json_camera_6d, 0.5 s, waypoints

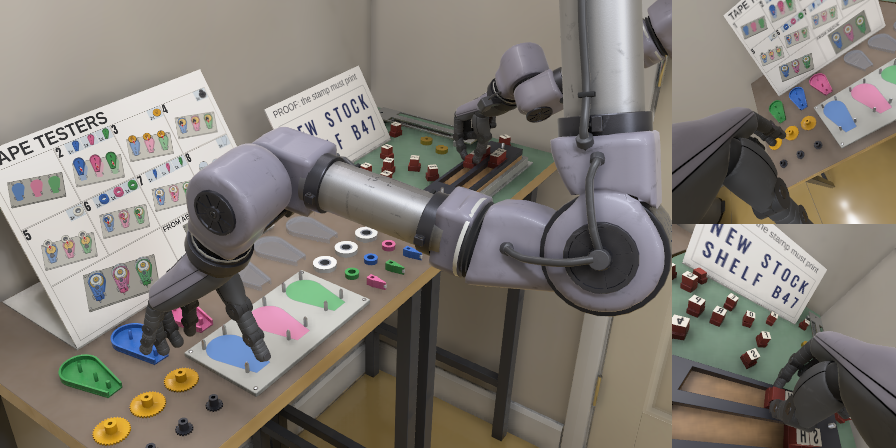R 262 -135 1491, 4 86 50, -56 -40 73, 4, tips 15 33 124, 21 58 125, 5 45 63, -12 43 56, -28 40 51. L -128 129 847, 20 88 43, 82 9 -56, 96, tips 15 12 123, 26 -105 124, 5 -106 125, -16 -106 122, -40 -102 103. Base. Camera 708, -2 -86 -51
{"right": {"position": [0.262, -0.135, 1.491], "rotation": [-0.828, 0.308, -0.468, -0.559, -0.398, 0.727], "gripper": 0.004, "thumb": [0.015, 0.033, 0.124], "index": [0.021, 0.058, 0.125], "middle": [0.005, 0.045, 0.063], "ring": [-0.012, 0.043, 0.056], "little": [-0.028, 0.040, 0.051]}, "left": {"position": [-0.128, 0.129, 0.847], "rotation": [0.535, -0.468, 0.704, 0.821, 0.093, -0.563], "gripper": 0.096, "thumb": [0.015, 0.012, 0.123], "index": [0.026, -0.105, 0.124], "middle": [0.005, -0.106, 0.125], "ring": [-0.016, -0.106, 0.122], "little": [-0.040, -0.102, 0.103]}, "base": [0.000, 0.000, 0.000]}

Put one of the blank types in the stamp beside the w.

{"right": {"position": [0.264, -0.132, 1.493], "rotation": [-0.828, 0.298, -0.474, -0.560, -0.427, 0.710], "gripper": 0.000, "thumb": [0.017, 0.041, 0.122], "index": [0.020, 0.051, 0.123], "middle": [0.005, 0.045, 0.063], "ring": [-0.012, 0.043, 0.056], "little": [-0.027, 0.040, 0.051]}, "left": {"position": [-0.128, 0.129, 0.847], "rotation": [0.535, -0.468, 0.703, 0.821, 0.093, -0.563], "gripper": 0.096, "thumb": [0.015, 0.012, 0.123], "index": [0.026, -0.105, 0.124], "middle": [0.005, -0.106, 0.125], "ring": [-0.016, -0.106, 0.122], "little": [-0.040, -0.102, 0.103]}, "base": [0.000, 0.000, 0.000]}
